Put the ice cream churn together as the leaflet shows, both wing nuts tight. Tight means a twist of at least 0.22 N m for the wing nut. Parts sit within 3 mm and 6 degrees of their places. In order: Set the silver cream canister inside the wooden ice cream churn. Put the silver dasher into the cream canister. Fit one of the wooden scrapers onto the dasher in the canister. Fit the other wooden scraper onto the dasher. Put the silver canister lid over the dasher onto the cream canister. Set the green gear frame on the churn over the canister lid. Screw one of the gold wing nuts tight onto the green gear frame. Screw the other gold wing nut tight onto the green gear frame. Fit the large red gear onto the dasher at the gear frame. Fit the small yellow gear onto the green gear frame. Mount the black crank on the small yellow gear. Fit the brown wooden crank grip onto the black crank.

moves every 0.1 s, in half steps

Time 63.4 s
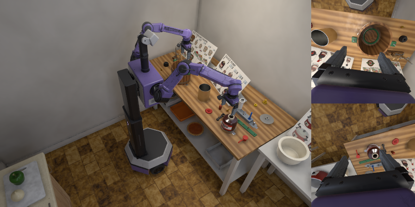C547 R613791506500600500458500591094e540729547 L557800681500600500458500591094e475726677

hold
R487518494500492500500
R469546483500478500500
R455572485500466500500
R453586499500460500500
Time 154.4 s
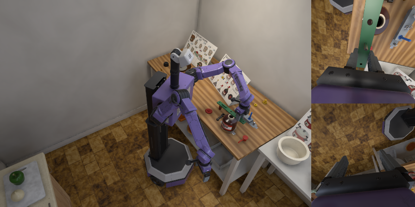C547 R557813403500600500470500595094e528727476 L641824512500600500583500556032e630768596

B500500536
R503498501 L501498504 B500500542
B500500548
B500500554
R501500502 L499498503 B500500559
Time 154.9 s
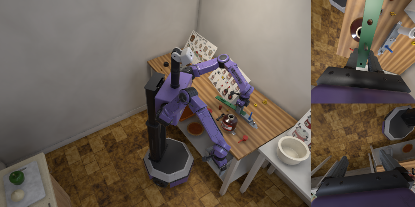C547 R581812411500600500455500589094e540727479 L646824533500600500573500568032e622768614

B500500564
B500500570
L499498503 B500500574
B500500578
R501498502 B500500581
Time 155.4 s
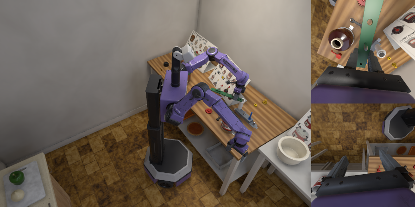C547 R614813433500600500434500575094e558727488 L647824568500600500554500584032e603768640

B500500584
B500500586
R498500501 B500500587
R498500501 B500500588
B500500589
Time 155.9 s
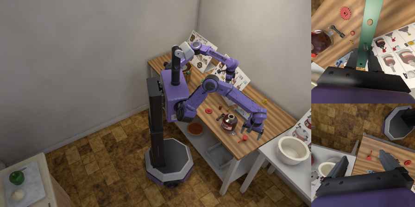C547 R647813470500600500414500551094e576727505 L637824608500600500525500597032e573768663

B500500589
B500500588
B500500586
B500500584
L497498499 B500500581
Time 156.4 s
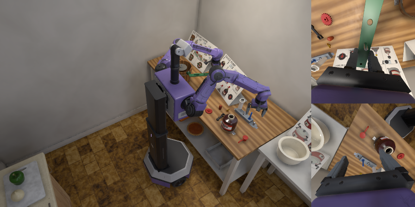C547 R666813516500600500402500522094e589727527 L614824644500600500494500600032e536768677

B500500578
B500500574
B500500569
B500500564
R499500496 B500500559
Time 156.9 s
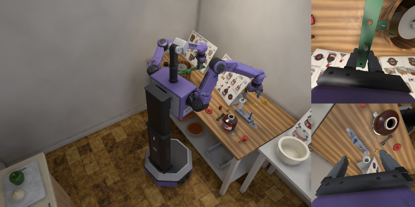C547 R671812557500600500400500496094e593727548 L587824667500600500468500595032e503768678

B500500554
L501498497 B500500548
B500500542
B500500535
R501500497 B500500528
